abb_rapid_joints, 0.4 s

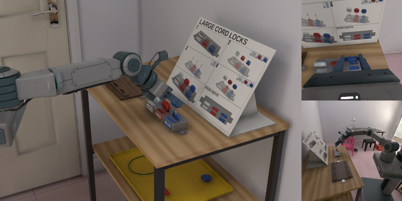R joints 69 82 90 101 87 -42 15, 697 -121 947, 68 27 -68, 38 -93 0, 43. Torso joints 502. Camera 521 -1349 1559, 7 89 -44, 100 -8 -1
MoveAbsJ [69.0,81.7,89.6,101.4,86.8,-42.0,15.2], vmax, fine, tool0;
g_MoveTo 43.3;
Set_torso [502.0];

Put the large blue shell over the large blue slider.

MoveAbsJ [69.0,82.4,88.7,101.0,86.3,-41.3,14.7], vmax, fine, tool0;
g_MoveTo 33.4;
